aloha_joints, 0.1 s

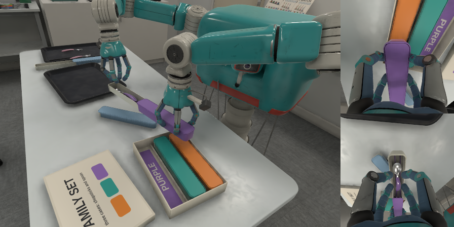R joints 82 74 -64 106 104 -84 -84, 467 -276 127, 1 19 -98, -70 70 13, 29, tips 0 -21 123, 21 0 123, 0 21 123, -21 0 123. L joints 110 29 -92 85 -71 75 119, 466 16 92, -1 0 -100, 71 71 -1, 56, tips 0 34 122, 35 0 122, 0 -35 123, -35 0 122. Torso joints 301. Base. Camera 825 326 455, -60 -56 -57, -71 70 6
[1.915, 0.510, -1.612, 1.488, -1.239, 1.317, 2.080, 0.44, 0.000, 0.034, 0.122, 0.035, 0.000, 0.122, 0.000, -0.035, 0.123, -0.035, 0.000, 0.122, 1.424, 1.296, -1.119, 1.851, 1.821, -1.463, -1.472, 0.23, 0.000, -0.021, 0.123, 0.021, 0.000, 0.123, 0.000, 0.021, 0.123, -0.021, 0.000, 0.123, 0.301, 0.000, 0.000, 0.000]

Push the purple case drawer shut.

[1.913, 0.513, -1.611, 1.490, -1.239, 1.314, 2.080, 0.33, 0.000, 0.009, 0.111, -0.002, 0.002, 0.103, 0.001, 0.002, 0.105, 0.003, 0.002, 0.102, 1.377, 1.380, -1.092, 1.825, 1.852, -1.470, -1.595, 0.23, 0.000, -0.022, 0.123, 0.021, 0.000, 0.123, 0.000, 0.021, 0.123, -0.022, 0.000, 0.123, 0.300, 0.000, 0.000, 0.000]
